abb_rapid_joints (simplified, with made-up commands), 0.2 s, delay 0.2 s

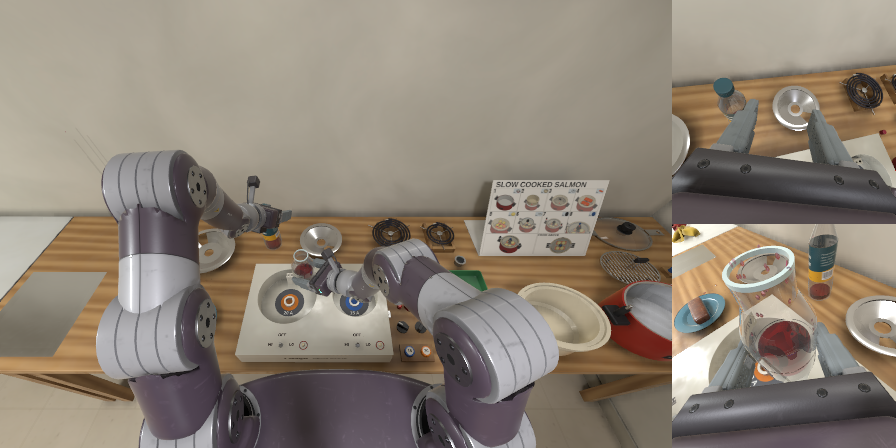R joints -22 23 82 58 137 50 13, 465 97 165, 48 75 -46, 84 -54 0, 69. L joints 7 28 16 109 133 28 26, 585 176 307, 73 -26 -64, -33 -94 0, 60. Torso joints 881. Base. Head 0 49. Camera 21 1 895, 66 0 -75, 0 -100 0
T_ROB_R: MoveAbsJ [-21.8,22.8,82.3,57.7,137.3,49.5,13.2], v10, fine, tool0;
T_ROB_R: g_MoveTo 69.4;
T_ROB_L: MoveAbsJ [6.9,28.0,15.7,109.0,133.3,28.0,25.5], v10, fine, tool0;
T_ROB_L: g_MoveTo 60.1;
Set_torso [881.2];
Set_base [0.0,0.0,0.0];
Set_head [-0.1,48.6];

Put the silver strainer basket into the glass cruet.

T_ROB_R: MoveAbsJ [-21.8,22.6,82.4,57.8,137.4,49.7,13.1], v400, fine, tool0;
T_ROB_R: g_MoveTo 58.6;
T_ROB_L: MoveAbsJ [6.9,27.9,15.8,109.2,133.4,28.0,25.4], v400, fine, tool0;
Set_base [1.2,-132.6,0.1];
